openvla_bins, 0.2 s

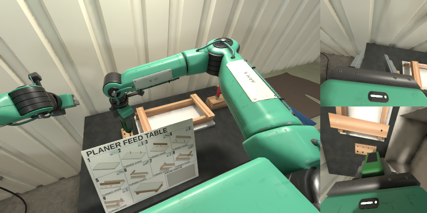R -156 73 584, 1 70 71, 65 54 -54, 42. L -402 -9 550, -25 2 97, 94 -23 24, 60. Base. Head -20 45. Camera 664, 0 -71 -70

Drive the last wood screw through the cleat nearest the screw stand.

128 127 127 128 128 128 74 128 128 128 128 128 128 139 128 128 128 128 128
